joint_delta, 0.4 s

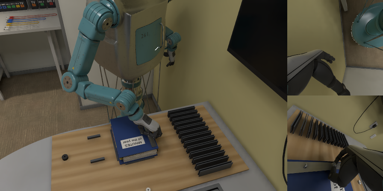R joints -11 27 3 118 33 -64 -8, 377 -297 817, 0 0 -100, 95 30 0, 5, tips 18 33 106, 19 60 108, 6 45 63. L joints -47 16 0 134 -4 -100 17, 15 318 785, -80 14 -59, -60 -29 75, 96, tips 15 12 123, 21 -106 124, 4 -106 125. Torso joints 354. Base. Camera 728 -795 1592, -47 59 -66, 77 63 2

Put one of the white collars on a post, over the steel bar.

R500498498497498503499495t500504497i501492496m500500500 B500500500
